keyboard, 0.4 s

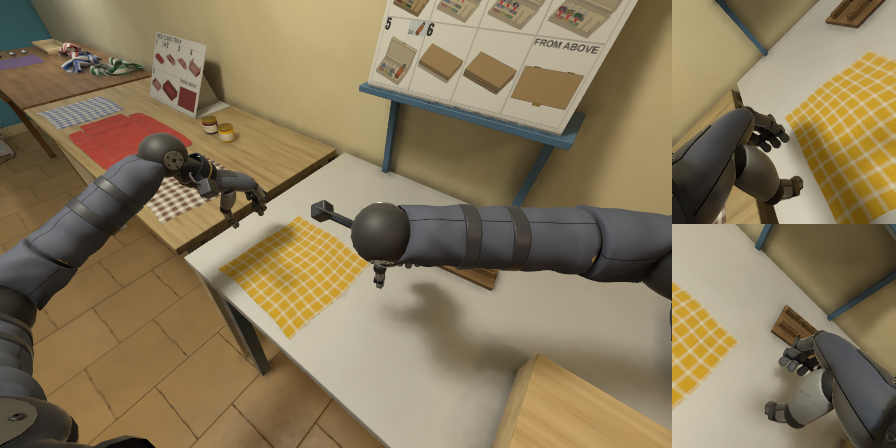R 99 440 332, 0 100 0, 55 0 84, 50, tips 15 14 125, 21 79 126, 4 79 126, -13 80 122, -27 82 110. L -203 449 491, 0 100 -1, -71 0 -70, 48, tips 15 -15 124, 21 -78 125, 4 -78 125, -12 -79 122, -28 -81 109. Base. Head 15 44. Camera 563, 0 69 72, 100 0 0

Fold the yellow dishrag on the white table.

R> a80 f30 w25 i1 e1 L> d25 f43 w16 e5 l1
